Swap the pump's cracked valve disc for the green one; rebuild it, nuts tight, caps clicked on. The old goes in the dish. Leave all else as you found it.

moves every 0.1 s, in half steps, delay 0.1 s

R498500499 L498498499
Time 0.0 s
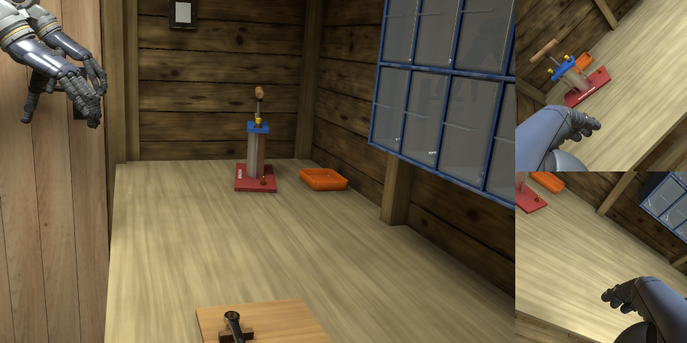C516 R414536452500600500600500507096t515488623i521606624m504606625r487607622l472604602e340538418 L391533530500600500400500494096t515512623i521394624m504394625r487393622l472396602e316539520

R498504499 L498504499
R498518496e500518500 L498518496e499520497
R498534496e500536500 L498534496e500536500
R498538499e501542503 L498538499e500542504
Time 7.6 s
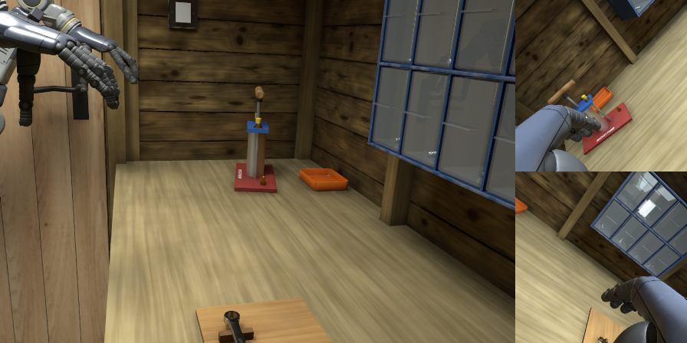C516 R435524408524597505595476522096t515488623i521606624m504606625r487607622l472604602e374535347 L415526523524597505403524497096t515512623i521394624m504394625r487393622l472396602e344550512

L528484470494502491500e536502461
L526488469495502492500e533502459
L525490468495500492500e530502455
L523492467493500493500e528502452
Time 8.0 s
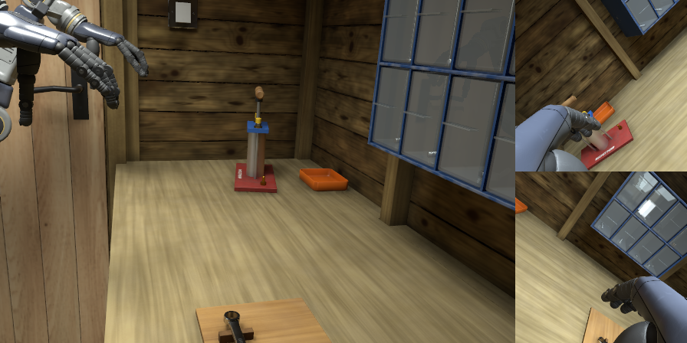C516 R435524408524597505595476522096t515488623i521606624m504606625r487607622l472604602e374535347 L422523516530595501405530497096t515512623i521394624m504394625r487393622l472396602e351550503

L521496466493500496500e525500449
L519500467495500497500e520500449
L517502468495498497500e517500447
L515504469494498498500e512498446
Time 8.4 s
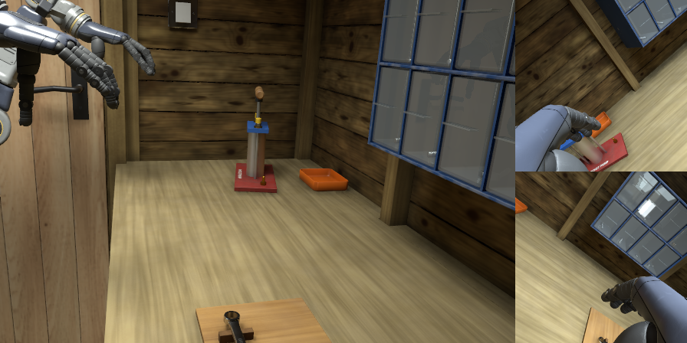C516 R435524408524597505595476522096t515488623i521606624m504606625r487607622l472604602e374535347 L427522509533594497406533495096t515512623i521394624m504394625r487393622l472396602e356550492

L512506470496498500500e511496445
L509512470496496502500e506498445
L506516471498496503500e501498446
L504518472497496505500e496496446
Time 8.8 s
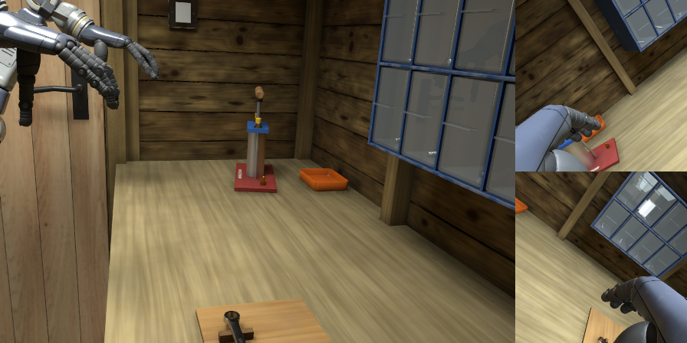C516 R435524408524597505595476522096t515488623i521606624m504606625r487607622l472604602e374535347 L430525503533594494406532492096t515512623i521394624m504394625r487393622l472396602e357550480

L501522472498496506500e493496448
L498526470498498506500e489496450
L493530470499498509500e486496451
L490532470500498512500e482496453
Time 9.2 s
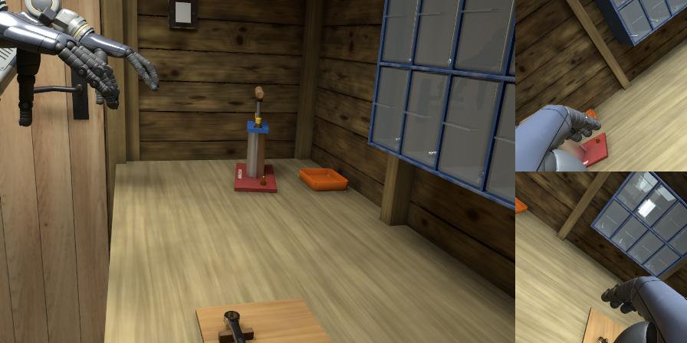C516 R435524407524597505595476522096t515488623i521606624m504606625r487607622l472604602e374535347 L431530496528596493404527489096t515512623i521394624m504394625r487393622l472396602e355549469

L489534472500500512500e480496457
L485534474501500510500e478496460
L483534475503500511500e477496462
L482534477503500511500e478496467
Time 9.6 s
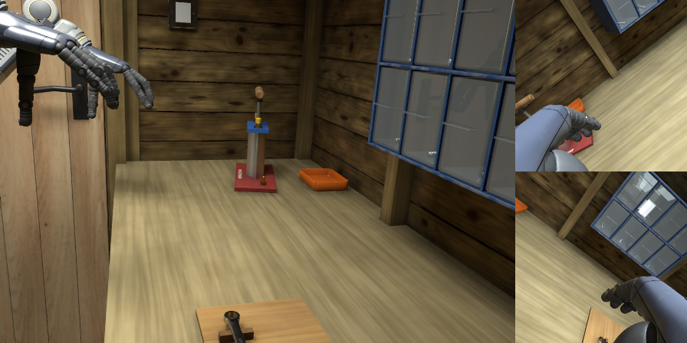C516 R435524407524597506595476522096t515488623i521606624m504606625r487607622l472604602e374535347 L428538490520598493403519488096t515512623i521394624m504394625r487393622l472396602e349549460

L481532478503502511500e478496472
L479532480504502512500e478494474
L478530482504500512500e477494476
L479528484503500511500e479496480
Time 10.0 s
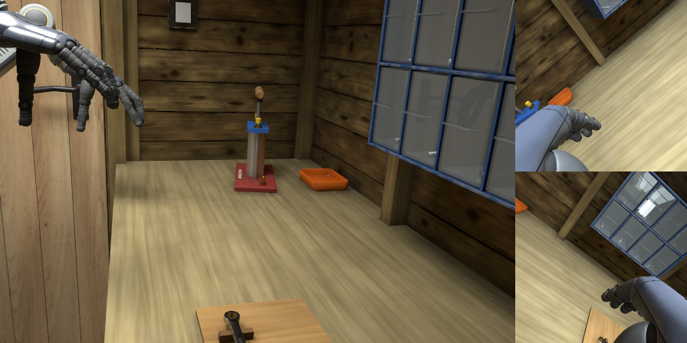C516 R435524407524597506595476522096t515488623i521606624m504606625r487607622l472604602e374535347 L424546485511599496401510489096t515512623i521394624m504394625r487393622l472396602e344548454

L480524487504502509500e482496484
L483522489504502509500e484496485
L484520492503502507500e486496489
L485516493503502507500e488498490
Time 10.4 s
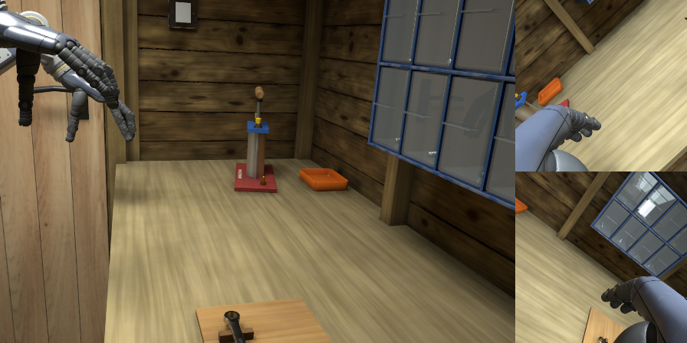C516 R435524407524597506595476522096t515488623i521606624m504606625r487607622l472604602e374535347 L420551482504600498401504490096t515512623i521394624m504394625r487393622l472396602e339547451

L487512494503500507500e491498492
L490510496502500504500e493498493
L492506497
hold
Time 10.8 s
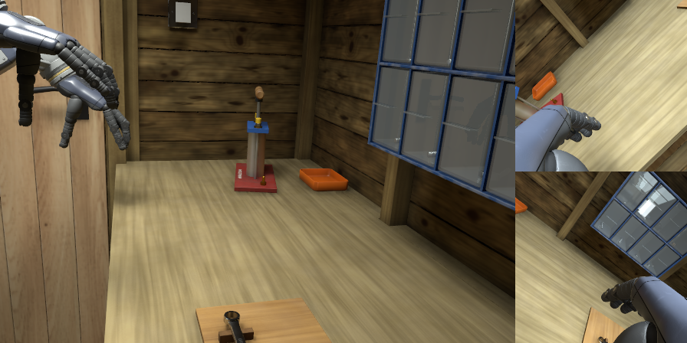C516 R435524407524597506595476522096t515488623i521606624m504606625r487607622l472604602e374535347 L418554481500600500400500491096t515512623i521394624m504394625r487393622l472396602e337547450

L496500502
hold
hold
hold
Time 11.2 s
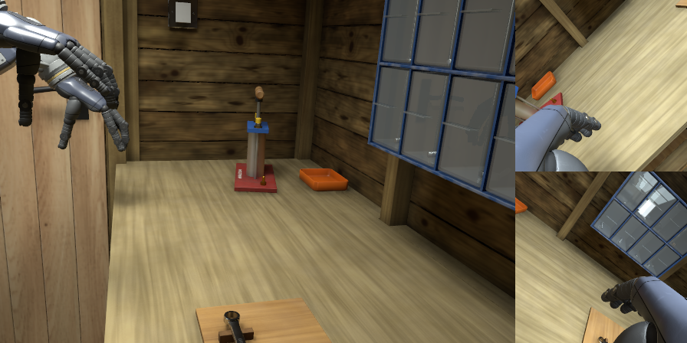C516 R435524407524597506595476522096t515488623i521606624m504606625r487607622l472604602e374535347 L417554481500600500400500491096t515512623i521394624m504394625r487393622l472396602e337548450

hold
hold
L496498500
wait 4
Ri501500500r500495501
Rm501500500r500472499l501485506
Ri502500500m502500500r501440477l505454502
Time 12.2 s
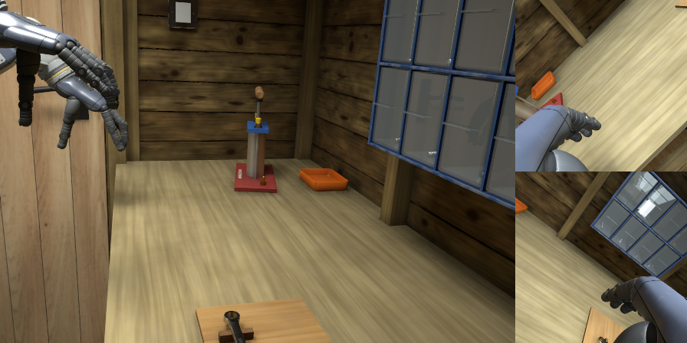C516 R435524407524597506595476522096t515488623i522605624m504606625r487604622l472604602e374535347 L417554481500600500400500491096t515512623i521394624m504394625r487393622l472396602e337548450

Rr502441452l507437478
Rr505465447l506452454
Rr503491467l504480458
Rr500500488l501498479
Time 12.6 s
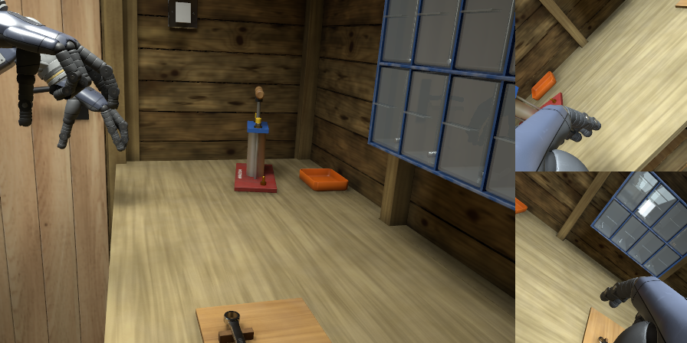C516 R435524407524597506595476522096t515488623i523606624m506606625r490540573l478538574e374535347 L417554481500600500400500491096t515512623i521394624m504394625r487393622l472396602e337548450

Rr500501497l500501493
Rr499500498l501501496
Rl501500498 Li501500500r500505501
Rl500500499 Lm501500500r500528499l501515506
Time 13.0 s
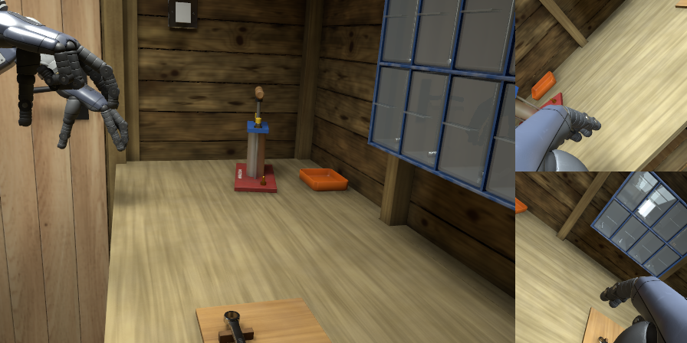C516 R435524407524597506595476522096t515488623i523606624m506606625r490540566l479539560e374535347 L417554481500600500400500491096t515512623i521394624m504394625r487394622l472396602e337548450

Li502500500m502500500r501560478l505546502
Lr502559452l507563478
Lr504535447l506548454
Ll503521458
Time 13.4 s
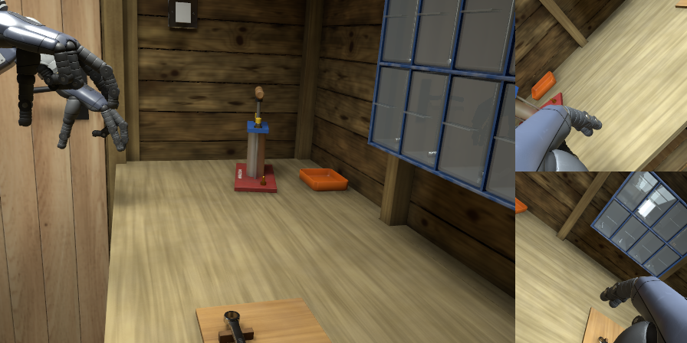C516 R435524407524597506595476522096t515488623i523606624m506606625r490540566l478539560e374535347 L417554481500600500400500491096t515512623i523394624m506394625r490460579l478460584e337548450

Ll501502479
Lr500500498l500498494
Rt500506501i501490501m500493500 Lt500499500i501504501r500500499l501499496
Rt500512501i501485501m500488500 L499500502t500489503i500508503m500506501r500500498
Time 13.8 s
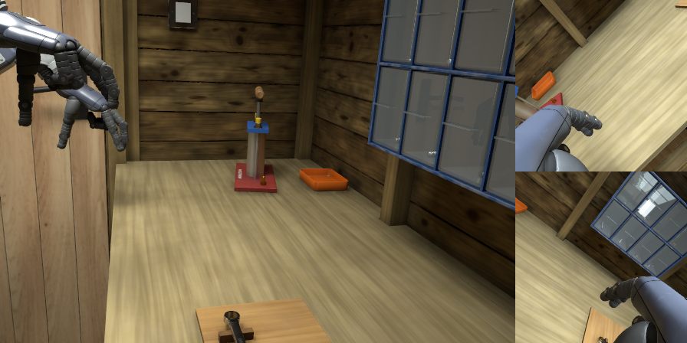C516 R435524407524597506595476522096t515489623i523603625m506605625r490540566l478539560e374535347 L417554481500600500400500491096t515512623i523395625m506394625r490460567l478461561e337548450

Rt500512501i500486501m500488500 Lt500499501i500503501m500502500r500500499
Rt500513500i500489500m500488500 Lt500488503i500505502m500504501
Rt500512500i500490500m500488500 Lt501473503i499512502m500511501r500500498l500500498
Rt500506500i500497500m500489500 Lt500497501i500499500m500501500r500500501l500499500
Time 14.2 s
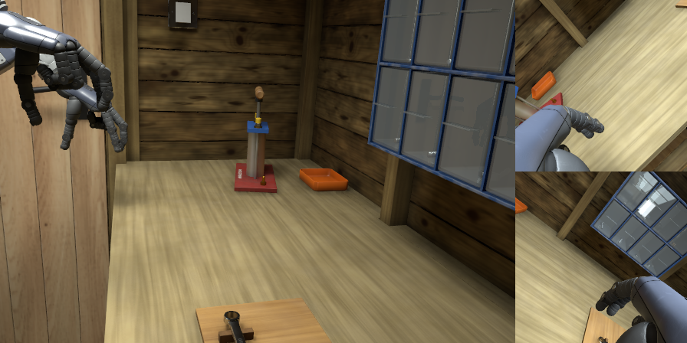C516 R435524407524597506595476522067t515505624i524586626m506589625r490540566l478539560e374535347 L417554481500600500400500491081t515498627i523404627m506400626r490460565l479461559e337548450

Rt500506500i500496500m500495500 Lt500491501i500503501m500506500r500500499l500500499
Lt500517497i501492498m500495499r500500501l500500501
Rt501519498i499490499m500493498r500501498l501501498 Lr500500501
Rt500503500i500499500m500498500r500501500l501500500
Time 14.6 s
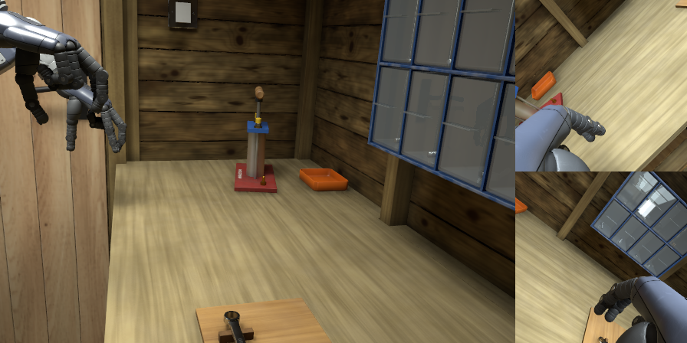C516 R435524407524597506595476522053t515513624i524581625m506582625r490540565l478539560e374535347 L417554481500600500400500491086t515503626i524403627m506400626r490460565l479461559e337548450

Rt500498500r500500501
hold
hold
Lt500501500
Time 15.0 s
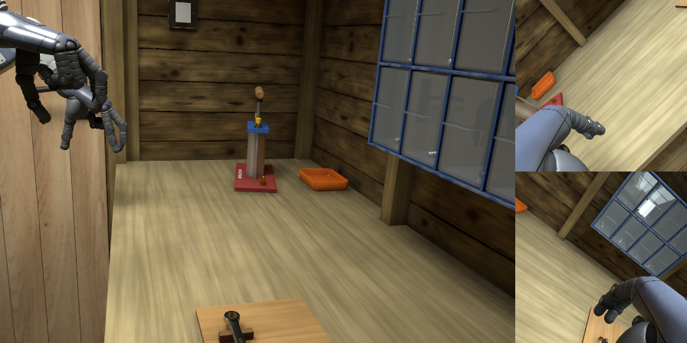C516 R435524407524597506595476522055t515512624i524581626m506581625r490540566l479539560e374535347 L417554481500600500400500491092t515508624i524403627m506399626r490460566l479461559e337548450

hold
hold
hold
R499498502
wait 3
B505500501
B514499503
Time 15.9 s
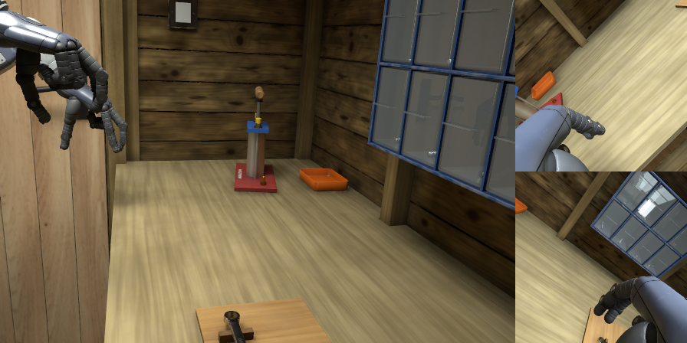C516 R436524408524597506594475522055t515512624i524581626m506581625r490540566l479539560e375535347 L417554481501600500400501491092t515508624i524403627m506399626r490460566l479461559e337548450

B525498506
R506504502499500502500 L506502502501500503500 B535497509
B544496511
B550496512
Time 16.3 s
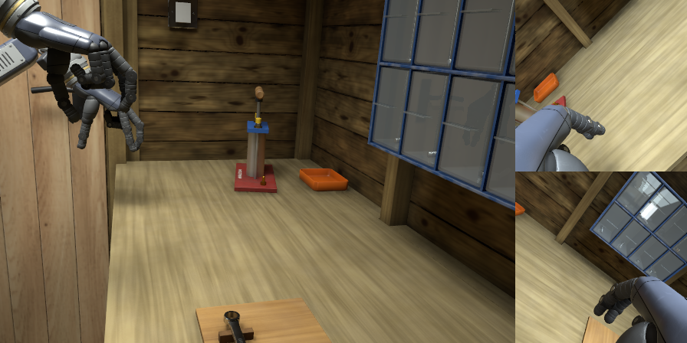C516 R451524411524597506594476524055t515512624i524581626m506581625r490540566l479539560e392535349 L430554484500600500401500489092t515508624i524403627m506399626r490460566l479461559e352547450

B553496512
B553497512
B550497512
B545497511
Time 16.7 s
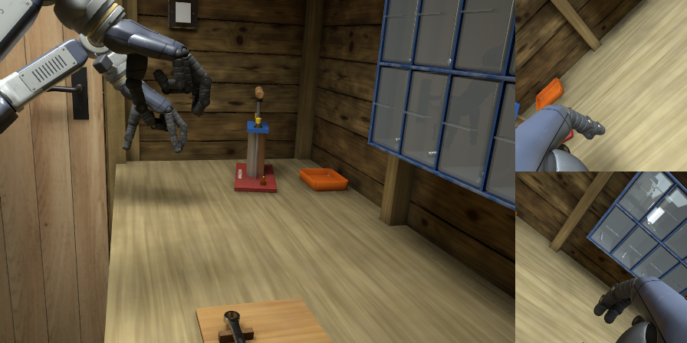C516 R475525416523597507593476528055t515512624i524581626m506581625r490540566l479539560e418534352 L452554488499600500401499485092t515508624i524403627m506399626r490460566l479461559e375547452

B538497510
B529498507
B518498504
B507499502
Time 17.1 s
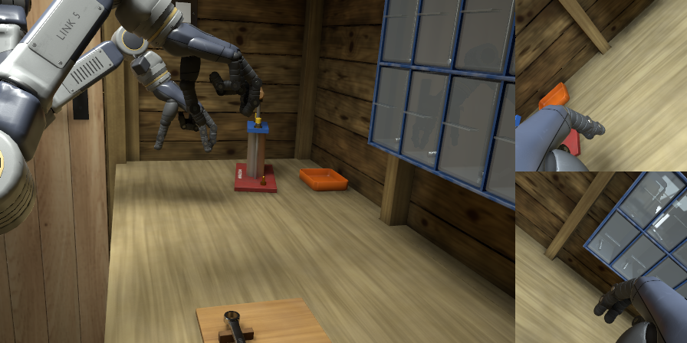C516 R489525420523597507592476530055t515512624i524582626m506581625r490540566l479539560e434535355 L465554492499600500402499483092t515508624i524403627m506399626r490460566l479461559e387547454

hold
hold
hold
hold
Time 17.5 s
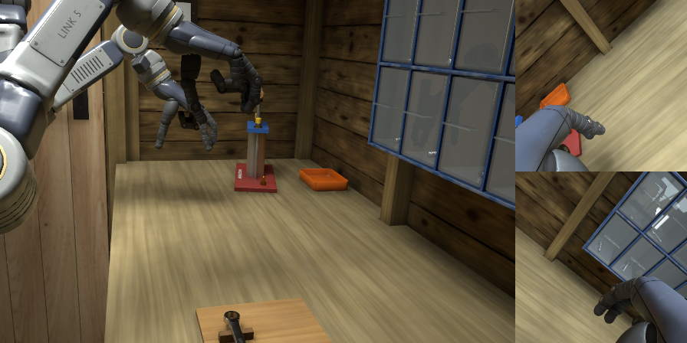C516 R488524420523597507592476530055t515512624i524582626m506581625r490540566l479539560e434535355 L463554492500600500402500483092t515508624i524403627m506399626r490460566l479461559e387547454

hold
hold
hold
hold
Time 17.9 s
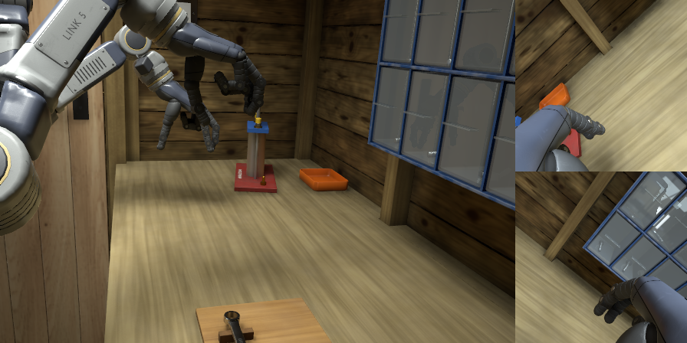C516 R489524420523597507592476530055t515512624i524582626m506581625r490540566l479539560e434535355 L464554492499600500402499483092t515508624i524403627m506399626r490460566l479461559e388547454

hold
E498501
E481506
E452516
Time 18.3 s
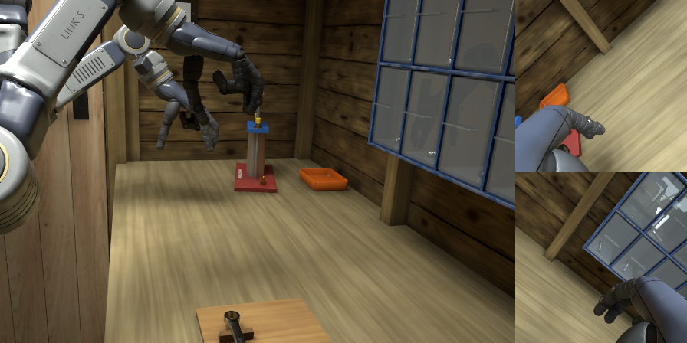C516 R489524420523597507592476530055t515512624i524582626m506581625r490540566l479539560e434535355 L464554492499600500402500483092t515508624i524403627m506399626r490460566l479461559e388547454

E419528
E397536
E392537
E408531
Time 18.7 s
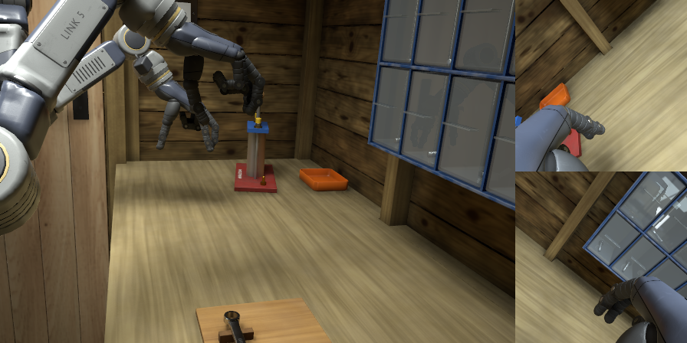C516 R489524420523597507592476530055t515512624i524582626m506581625r490540566l479539560e434535355 L464554492500600500402500483092t515508624i524403627m506399626r490460566l479461559e388547454

E441520
hold
hold
hold
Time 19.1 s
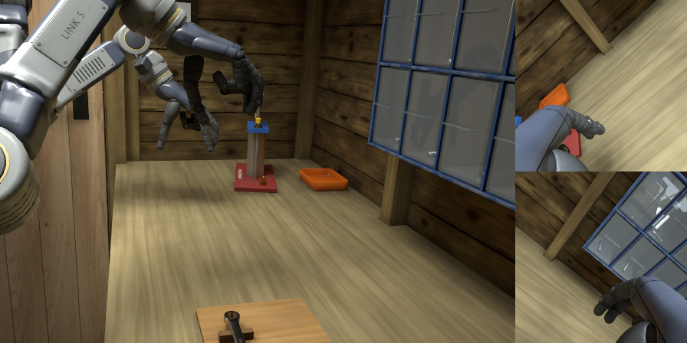C516 R489524420523597507592476530055t515512624i524582626m506581625r490540566l479539560e434535355 L464554492500600500402500483092t515508624i524402627m506399626r490460566l479461559e388547454

hold
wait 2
L498500514496496498500
L499500528492492494500
L501502542488490492500
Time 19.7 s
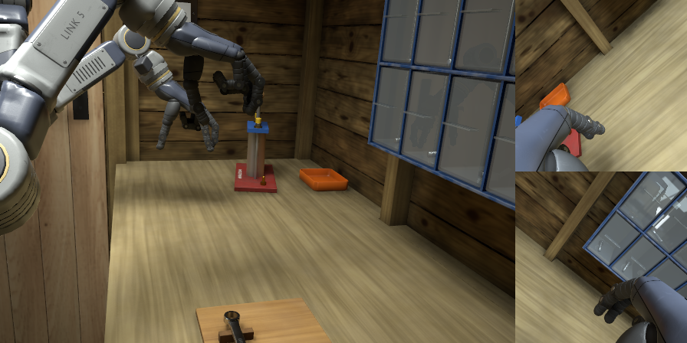C516 R489524420523597507592476530055t515512624i524582626m506581625r490540566l479539560e434535355 L464554493501600498402500480092t515508624i524402627m506399626r490460566l479461559e388547454

L500504552484488489500
L502504566478482487500
L501506578474478485500e552488510
L501506582474478485500
